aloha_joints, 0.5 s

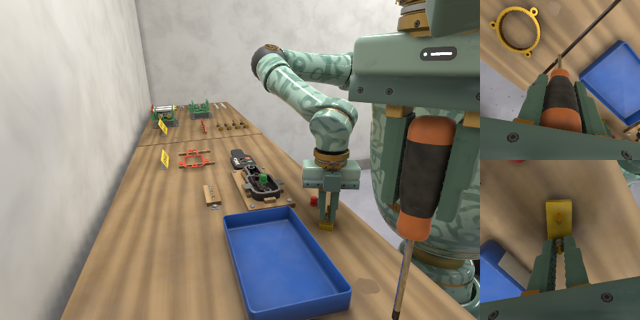R joints 110 6 -110 115 115 -81 62, 341 17 36, -1 0 -100, -93 37 1, 11. L joints 149 60 -121 105 156 -120 113, 445 338 263, -1 0 -100, 53 -85 0, 29. Torso joints 274. Base. Camera 620 504 375, -17 -92 -35, -98 20 -5
[2.600, 1.052, -2.109, 1.835, 2.723, -2.089, 1.965, 0.26, 1.927, 0.109, -1.922, 2.015, 2.006, -1.415, 1.074, 0.10, 0.274, 0.000, 0.000, 0.000]

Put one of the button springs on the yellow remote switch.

[2.600, 1.052, -2.109, 1.835, 2.724, -2.090, 1.965, 0.00, 1.921, 0.109, -1.927, 2.015, 1.997, -1.411, 1.075, 0.29, 0.274, 0.000, 0.000, 0.000]
